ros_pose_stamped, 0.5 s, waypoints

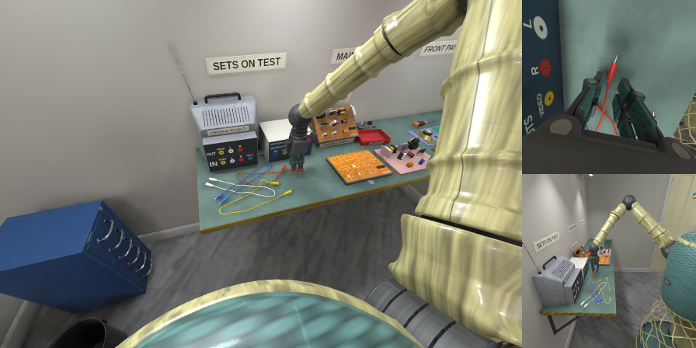R 675 -390 50, -1 -7 -100, -97 23 0, 25. Camera 127 -28 614, 67 -24 -70, -34 -94 0
pose: {position: {x: 0.6746, y: -0.3900, z: 0.0497}, orientation: {x: 0.620, y: -0.784, z: 0.022, w: 0.025}}
gripper: {position: 0.0248}

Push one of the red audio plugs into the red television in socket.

pose: {position: {x: 0.6751, y: -0.3878, z: 0.0367}, orientation: {x: 0.631, y: -0.775, z: 0.020, w: 0.029}}
gripper: {position: 0.0247}
